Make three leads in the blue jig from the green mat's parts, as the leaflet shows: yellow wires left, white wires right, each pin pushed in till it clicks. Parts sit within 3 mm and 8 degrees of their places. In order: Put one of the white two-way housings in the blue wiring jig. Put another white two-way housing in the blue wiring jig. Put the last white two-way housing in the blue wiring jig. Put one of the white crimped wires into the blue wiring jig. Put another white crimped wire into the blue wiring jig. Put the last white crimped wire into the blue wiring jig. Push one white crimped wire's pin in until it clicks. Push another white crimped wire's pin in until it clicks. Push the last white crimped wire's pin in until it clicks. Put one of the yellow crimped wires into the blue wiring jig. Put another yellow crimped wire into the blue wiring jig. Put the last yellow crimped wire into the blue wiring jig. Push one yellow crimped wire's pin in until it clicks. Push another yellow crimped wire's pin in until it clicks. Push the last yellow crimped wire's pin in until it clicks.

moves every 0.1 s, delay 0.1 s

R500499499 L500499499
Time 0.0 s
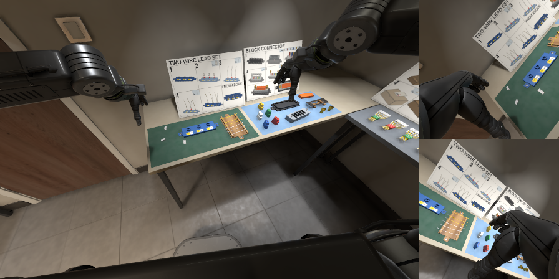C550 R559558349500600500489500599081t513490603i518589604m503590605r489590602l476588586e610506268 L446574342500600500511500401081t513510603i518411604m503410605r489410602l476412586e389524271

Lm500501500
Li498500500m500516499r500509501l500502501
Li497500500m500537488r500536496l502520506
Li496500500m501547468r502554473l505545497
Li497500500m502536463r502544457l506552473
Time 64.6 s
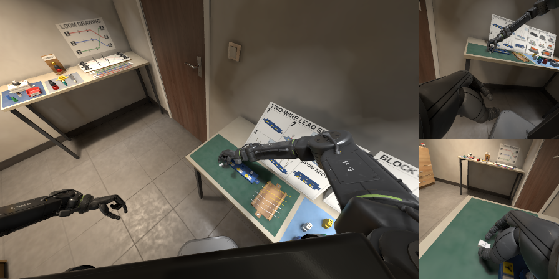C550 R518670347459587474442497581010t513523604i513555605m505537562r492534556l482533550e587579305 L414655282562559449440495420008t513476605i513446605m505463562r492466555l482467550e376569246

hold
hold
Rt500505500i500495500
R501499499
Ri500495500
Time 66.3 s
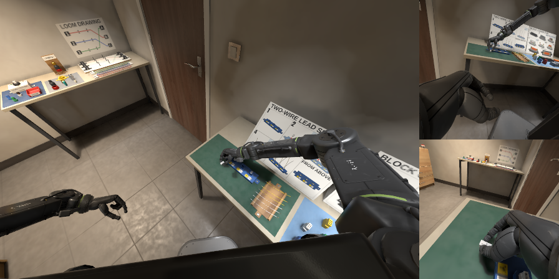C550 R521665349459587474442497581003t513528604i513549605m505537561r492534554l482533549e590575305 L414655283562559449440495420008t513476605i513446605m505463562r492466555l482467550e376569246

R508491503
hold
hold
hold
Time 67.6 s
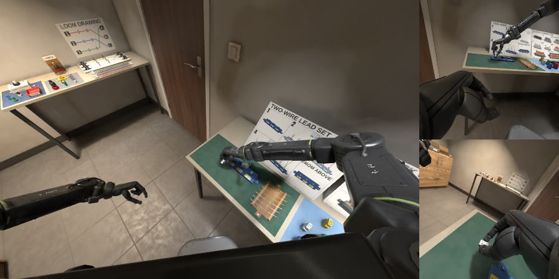C550 R518656343464593498424472559003t514528604i513549605m505537561r492534554l482533549e602578295 L436654301564565460442508419008t513476605i513446605m505463562r492466555l482467550e380574256

R504481488540500494500 L570495555514497499500
R510484492539505491500 L570495555514497499500
R515487496537511488500e513538448 L570495556515497499500
R520490499535515485500e507533454 L570495556515497499500
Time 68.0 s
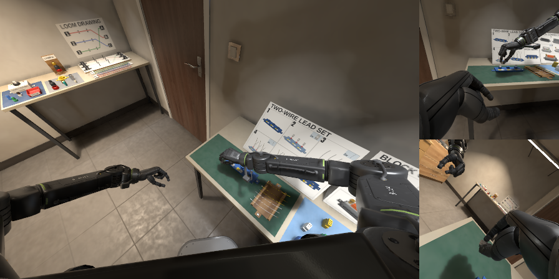C550 R519651340468590530421457544002t513528605i513549605m505537561r492534554l482533549e607586283 L454653317566569469443519420008t513476605i513446605m505463562r492466555l482467550e385579264

R523494500533519483500e501528463 L570495556515497499500
R524498500530521481500 L570495556515497499500
R525502499527523478500 L570495556515497499500
R527506499523524475500 L569495555514497499500
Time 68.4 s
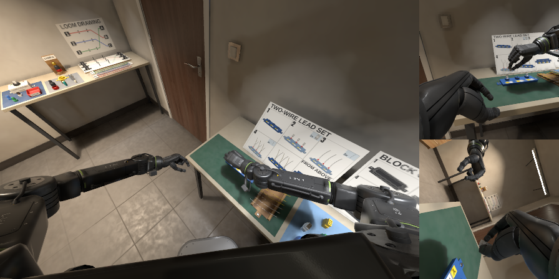C550 R526648342491577564420456541002t513528605i513549605m505537561r492534554l482533549e609595271 L476651334567572481445531422008t513476605i513446605m505463562r492466555l482467550e398586276

R528510498517524472500 L567495553514497499500
R528513497512524470500 L562496550513497499500
R527517496505523469500 L552496542511497499500
R525519496500522471500 L540497531509497500500
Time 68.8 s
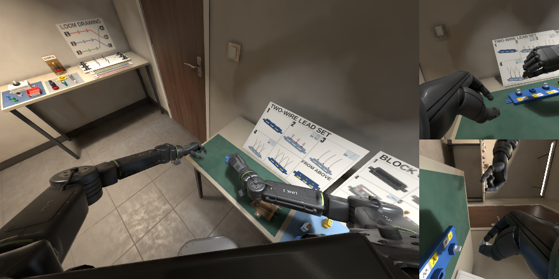C550 R536651342532557576422471555002t513528605i513549605m505537561r492534554l482533549e603603267 L498650353569572494447544427008t513476605i513446605m505463562r492466555l482467550e421594288

R520523496497518476500 L525498519
R514526496496513482500
R507527497497508489500e483512503
R503525498e487509503
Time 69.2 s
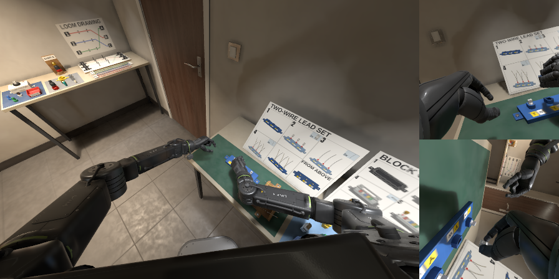C550 R544657341558547566428491569002t513528605i513549605m505537561r492534554l482533549e597608267 L507650360569573500449548429008t513476605i513446605m505463562r492466555l482467550e428595290

R500517498
hold
hold
R500501499
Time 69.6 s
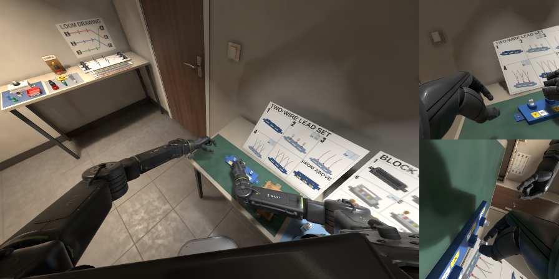C550 R544663341561546565430494571002t513528605i513549605m505537561r492534554l482533549e596609268 L507650360569573500449548429008t513476605i513446605m505463562r492466555l482467550e429595290

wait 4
R499499499 L499499499
hold
hold
R499500499500501498500
R499502499499502497500
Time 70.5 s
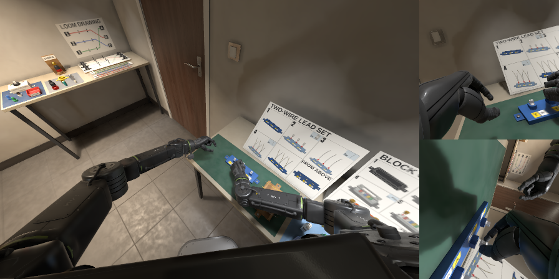C550 R544663341561546564430494571002t513528605i513549605m505537561r492534554l482533549e595610268 L507650360569573500449548429008t513476605i513446605m505463562r492466555l482467550e429595290

hold
R499501499
hold
hold
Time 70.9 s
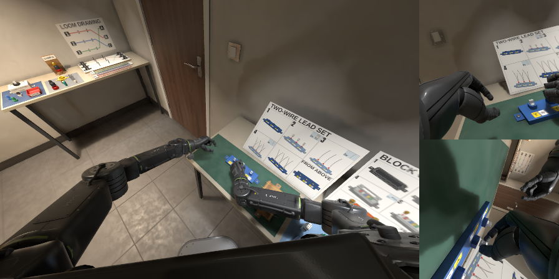C550 R544664341563545563431496572002t513528605i513549605m505537561r492534554l482533549e594610268 L507650360569573500449548429008t513476605i513446605m505463562r492466555l482467550e429595290

R500500498
R500501498
hold
hold
hold
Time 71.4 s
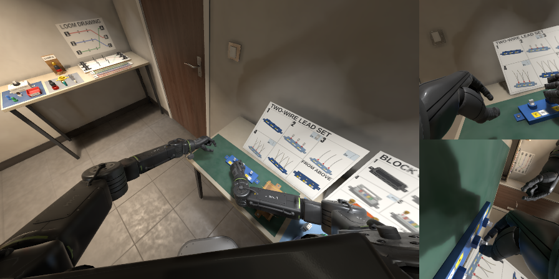C550 R544664341563545563431497572002t513528605i513549605m505537561r492534554l482533549e594610268 L507650360569573500449548429008t513476605i513446605m505463562r492466555l482467550e429595290

hold
R500500499
R500501499
R500502499
R500502499
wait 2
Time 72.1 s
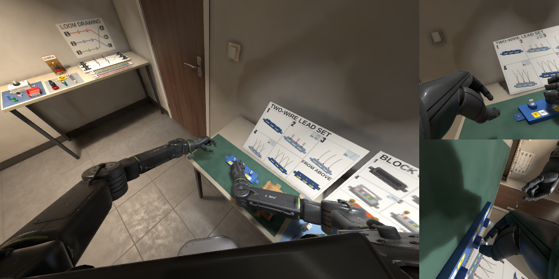C550 R544665341563545563431496572002t513528605i513549605m505537561r492534554l482533549e594611268 L507650360569573500449548429008t513476605i513446605m505463562r492466555l482467550e429595290

hold
hold
Rt500501500i500499500
Rt500499500i500501500
Rt500498500i500502500
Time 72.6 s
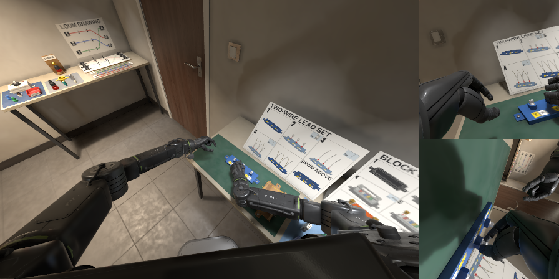C550 R544665341563545563431497572002t513528605i513549606m505537561r492534554l482533549e594611268 L507650360569573500449548429008t513476605i513446605m505463562r492466555l482467550e429595290

Rt500498500i500502500
Rt500497500i499503500
Rt500498500i499503500m500500501r500500501
Rl500500501
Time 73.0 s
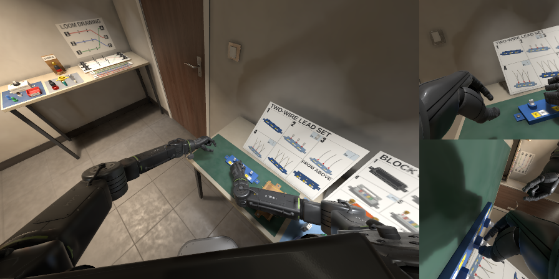C550 R544665341563545563431497572006t513526605i513551606m505537561r492534554l482533549e594611268 L507650360569573500449548429008t513476605i513446605m505463562r492466555l482467550e429595290

Ri500502500
hold
hold
Rl501500500
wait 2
R496488496t500503500i500497500
R494475494500498500500t500509498i501492498e506497496
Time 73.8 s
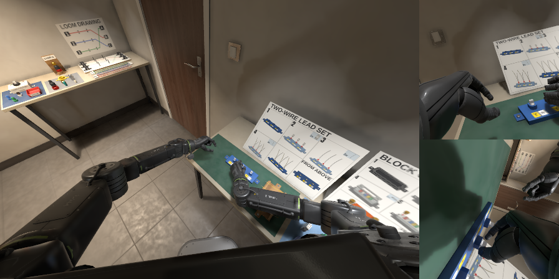C550 R544665341563545563431497572008t513525605i513554605m505537562r492534555l482533550e594611268 L507650360569573500449548429008t513476605i513446605m505463562r492466555l482467550e429595290

R495465494499492500500t500503500i500498500e518489493
R499461495497484499500t500506498i501494498
R506465497495474499500t501514495i502487495m500500498r500500498l500500498
R511473497493468499500t500502500i500498500m500499500r499500500l499500500
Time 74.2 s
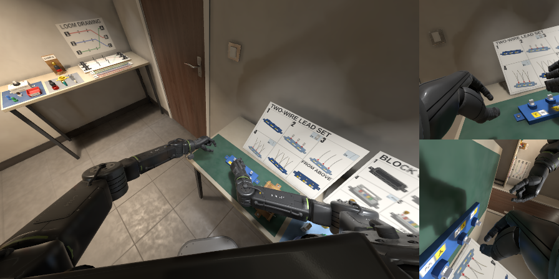C550 R543654339555546569422499563000t513534603i514544603m505537562r492534555l482533550e602605266 L507650360569573500449548429008t513476605i513446605m505463562r492466555l482467550e429595290

R514482494492464500500t501507498i501494498m500500499r500500499l500500499
R515490488490463499500t499495502i499505502m500500501r500500501l500500501
R516497481488462499500m500500501r500500501
R517503474487462498500
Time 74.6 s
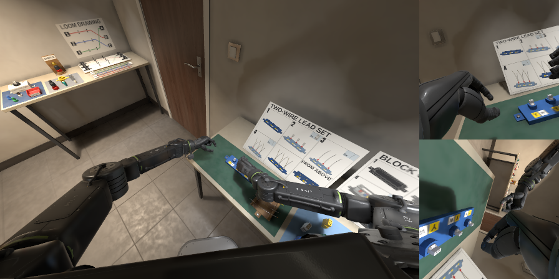C550 R546650338530552580406503533000t513533604i514546604m505537561r492534555l482533549e612593266 L507650360569573500449548429008t513476605i513446605m505463562r492466555l482467550e429595290

R519508467485463497500
R523513461485463495500t500499500
R529515456485463494500 L499499499
R535516453486463495500
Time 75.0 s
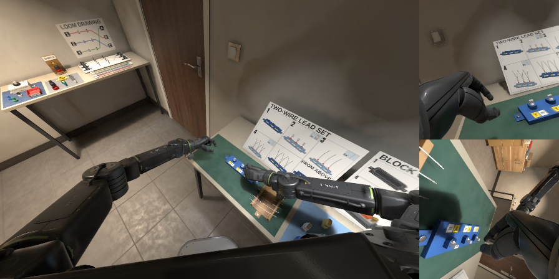C550 R550653328501563578401510493000t512530604i513549605m505537562r492534555l482533550e621579263 L507650360569573500449548429008t513476605i513446605m505463562r492466555l482467550e429595290

R540513451488463497500
R542509449490462501500
R542503448493462505500
R540498450495462508500
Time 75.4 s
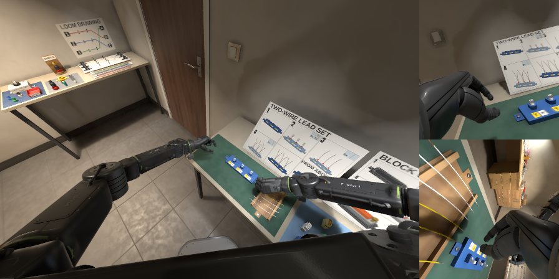C550 R561657313474572565411509454000t512530604i513549605m505537562r492534555l482533550e625569260 L507650360569573500449548429008t513476605i513446605m505463562r492466555l482467550e428595290

R536495454497464510500
R531496458497466510500
R523504468498474508500
R516514477498481506500 L499499499
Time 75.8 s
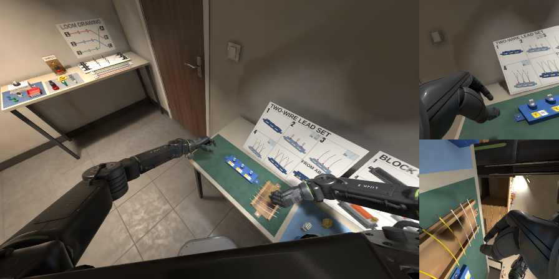C550 R570656299446569547434500425000t512530604i513549605m505537562r492534555l482533550e627565257 L506650360569573500449548429008t513476605i513446605m505463562r492466555l482467550e428595290

R508520487
R503521493
R501516497
hold
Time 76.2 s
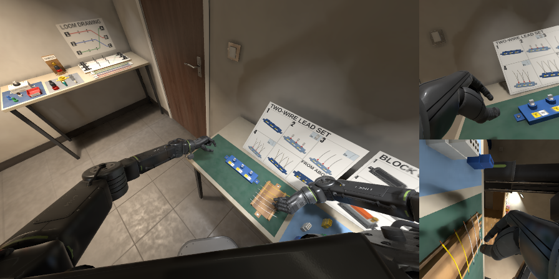C550 R573662294437567539444496417000t512530604i513549605m505537562r492534555l482533550e625570259 L506650360569573500449548429008t513476605i513446605m505463562r492466555l482467550e428595290

hold
hold
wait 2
R500503499500500499500
R500508499
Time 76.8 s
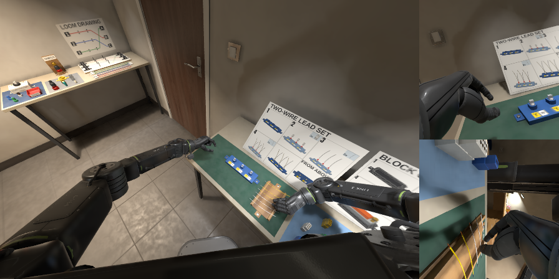C550 R573663294437568539444496417000t512530604i513549605m505537562r492534555l482533550e625571259 L506650360569573500449548429008t513476605i513446605m505463562r492466555l482467550e428595290

R500511499
R499512499500501499500
R499510499
R499508499
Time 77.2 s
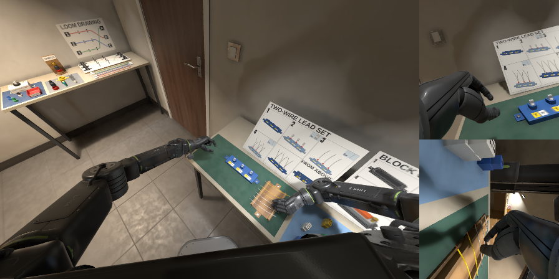C550 R574666294438568539444496417000t512530604i513549605m505537562r492534555l482533550e624573260 L506650360569573500449548429008t513476605i513446605m505463562r492466555l482467550e428595290

hold
hold
hold
hold
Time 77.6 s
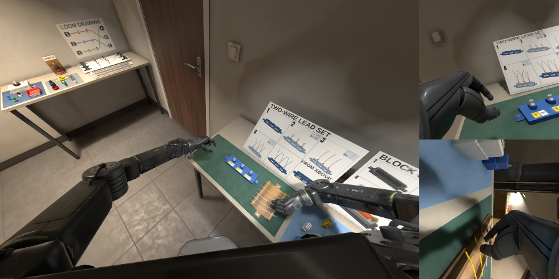C550 R574668294439568539443497418000t512530604i513549605m505537562r492534555l482533550e624575260 L506650360569573500449548429008t513476605i513446605m505463562r492466555l482467550e428595290

Rt500503500i500498500
Rt500505500i500495500
Ri501495500
Rt501505500i501495500
Rt500501499i500498499
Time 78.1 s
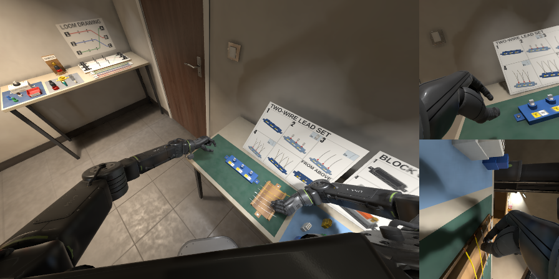C550 R574668294439568539443497418000t512534605i514545606m505537562r492534555l482533550e624575260 L506650360569573500449548429008t513476605i513446605m505463562r492466555l482467550e428595290

Rm500500499r500500499
Rl500500499
Rt501501500
Rm500500499
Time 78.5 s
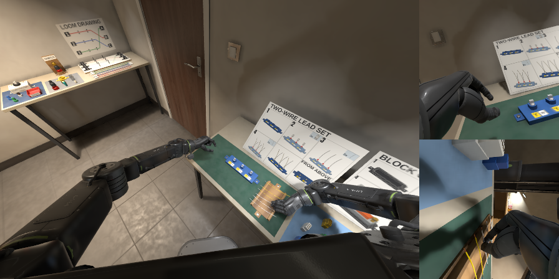C550 R574668294439569539443497418000t512533604i514545605m505537562r492534554l482533549e624575260 L506650360569573500449548429008t513476605i513446605m505463562r492466555l482467550e428595290

hold
hold
R499497499
R499494499
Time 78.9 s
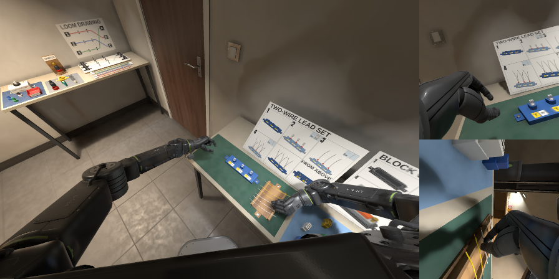C550 R574668294439568539443497418000t513533605i514545605m505537561r492533554l482533549e624575260 L506650360569573500449548429008t513476605i513446605m505463562r492466555l482467550e428595290

R500489499
R500485499
R500483499t500501499
R499484499
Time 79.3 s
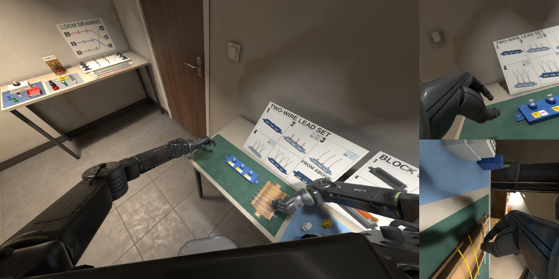C550 R574665294439569539443497418000t513533604i514545605m505537561r492533554l482533549e624573259 L506650360569573500449548429008t513476605i513446605m505463562r492466555l482467550e428595290

hold
R499493499
hold
hold
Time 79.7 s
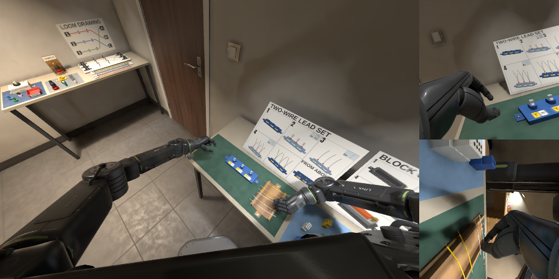C550 R574662294439569539443497418000t513533604i514545605m505537561r492533554l482533549e626570258 L506650360569573500449548429008t513476605i513446605m505463562r492466555l482467550e428595290

hold
hold
R496494504496504501500
R492487510492510502500t499501500
R487478519486518503500
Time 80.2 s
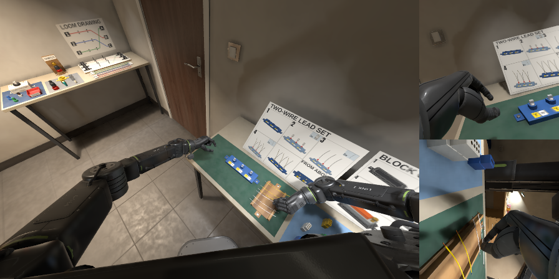C550 R573661295439569539441494420000t513533604i514545605m505537561r492533554l482533549e626569259 L506650360569573500449548429008t513476605i513446605m505463562r492466555l482467550e428595290

R483472526480524504500
R480468530476527505500t501501500
R479468531474528506500
R478469532473528507500
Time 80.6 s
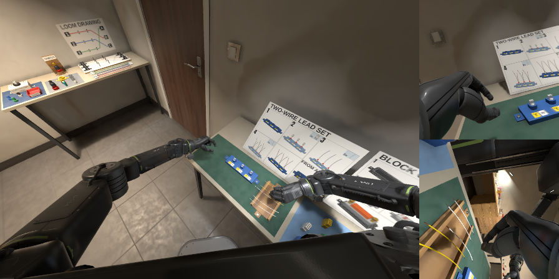C550 R568652304447576538423475442000t512534604i514544605m505537561r492533554l482533549e626567259 L506650360569573500449548429008t513476605i513446605m505463562r492466555l482467550e428595290

R479472531473527507500
R484480523480520506500
R490489513488512504500
hold
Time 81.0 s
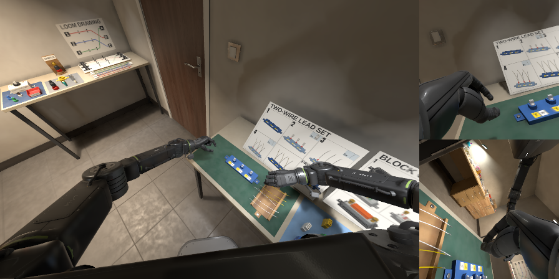C550 R563646312450581531414459469000t513533604i514544605m505537561r492533554l482533549e626567260 L506650360569573500449548429008t513476605i513446605m505463562r492466555l482467550e428595290

hold
hold
Rt500501500
R500500497501499500500
R501502493505495499500t500499500i500501500
